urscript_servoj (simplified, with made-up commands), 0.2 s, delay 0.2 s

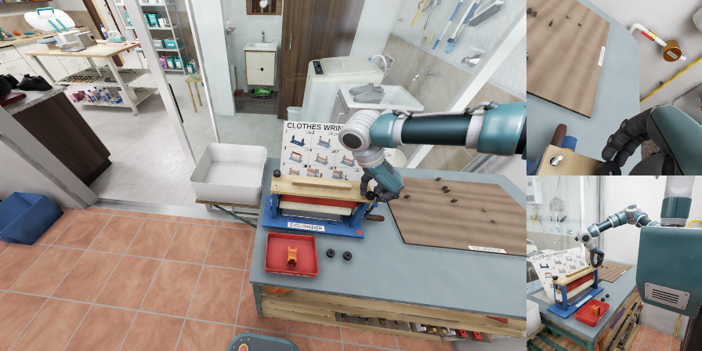R joints 121 37 -134 100 96 -97 156, 508 -257 199, 0 1 -100, -24 -97 -1, 24, tips 15 26 125, 24 65 125, 7 66 125, -10 43 56, -22 42 51. Torso joints 780. Base. Camera 135 8 622, 69 10 -72, 14 -99 0
servoj([2.1038, 0.6428, -2.3334, 1.7485, 1.6735, -1.6918, 2.7161])
rq_move(191)
set_thumb([0.015, 0.026, 0.125])
set_index([0.024, 0.065, 0.125])
set_middle([0.007, 0.066, 0.125])
set_ring([-0.010, 0.043, 0.056])
set_little([-0.022, 0.042, 0.051])
set_torso([0.780])
set_base([0.000, 0.000, 0.0000])

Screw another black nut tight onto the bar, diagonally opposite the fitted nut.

servoj([2.0631, 0.9498, -2.1799, 2.0834, 1.1250, -1.5349, 2.0497])
rq_move(178)
set_thumb([0.015, 0.025, 0.125])
set_index([0.024, 0.067, 0.125])
set_middle([0.007, 0.069, 0.125])
set_ring([-0.010, 0.040, 0.061])
set_little([-0.021, 0.040, 0.056])
set_base([0.000, 0.000, 0.0004])
